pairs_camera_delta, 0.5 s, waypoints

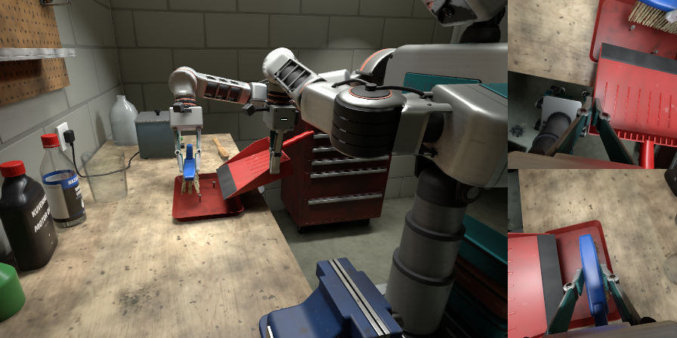R -201 -9 921, 6 100 0, -98 6 -18, 35. L 57 -5 834, -5 92 39, -20 -40 90, 3. Camera 440, 0 -93 -37

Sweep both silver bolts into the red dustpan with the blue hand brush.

R: position x=+1 y=+3 z=-1 rotation rx=+0.0 ry=-0.6 rz=-0.3 grip=-35 | L: position x=+2 y=-1 z=+4 rotation rx=+0.9 ry=-0.2 rz=+0.1 grip=-3
